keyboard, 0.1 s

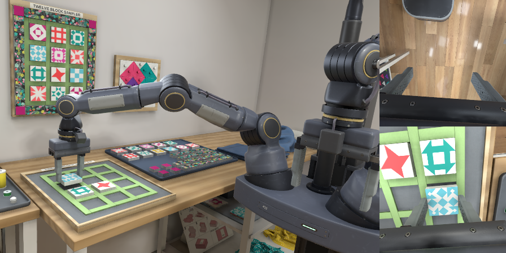R -345 369 888, 0 100 0, -70 0 -72, 56. L 267 192 499, 0 100 0, 70 0 -71, 110. Base. Camera 421, 2 19 98, 100 -9 0

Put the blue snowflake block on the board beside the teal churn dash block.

R> f2 x5
